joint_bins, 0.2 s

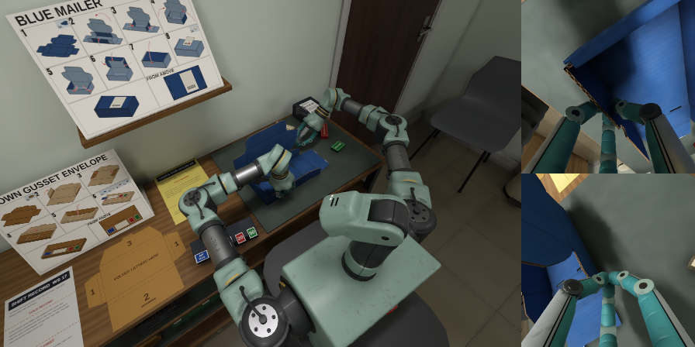R joints 89 47 -93 55 -75 96 -141, 603 -300 69, 4 68 -73, 42 -68 -60, 0, tips 0 -6 147, 7 4 147, -6 4 148. L joints 87 5 -82 103 -132 108 65, 425 -98 52, 8 -17 -98, 100 4 8, 0, tips 0 10 146, 4 -2 146, -5 -2 146. Torso joints 289. Base. Camera -42 234 862, 57 -29 -77, -52 -85 -6

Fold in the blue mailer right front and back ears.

121 141 134 156 131 110 141 0 128 128 128 128 128 128 128 128 128 128 128 128 128 128 128 128 79 128 128 128 128 128 128 128 128 128 128 128 128 128
